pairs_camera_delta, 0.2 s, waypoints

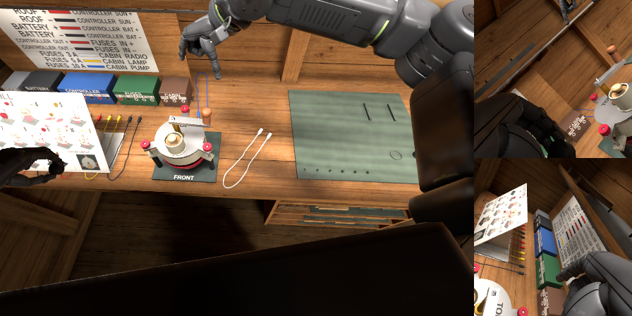R -84 -208 465, -12 49 86, -85 -51 17, 61, tips 13 -10 103, 13 89 104, 5 37 63, -9 34 55, -18 33 50. L -404 23 453, 16 11 98, -34 94 -5, 19, tips 13 -23 104, 19 -55 105, 5 -53 106, -9 -36 47, -18 -35 43. Base. Camera 1542, 0 -50 -87

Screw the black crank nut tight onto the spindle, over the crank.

R: position x=+0 y=-10 z=-17 grip=-1 thumb thumb_x=+0 thumb_y=+0 thumb_z=+0 index index_x=+0 index_y=+0 index_z=+0 middle middle_x=+0 middle_y=+0 middle_z=+0 ring ring_x=+0 ring_y=+0 ring_z=+0 little little_x=+0 little_y=+0 little_z=+0 | L: position x=+1 y=-10 z=-17 grip=-15 thumb thumb_x=+0 thumb_y=-12 thumb_z=-3 index index_x=-1 index_y=+7 index_z=-2 middle middle_x=+0 middle_y=+6 middle_z=-2 ring ring_x=+0 ring_y=+1 ring_z=-1 little little_x=+0 little_y=+0 little_z=+0 | base forward=+0 left=+0 turn_left=+0.0
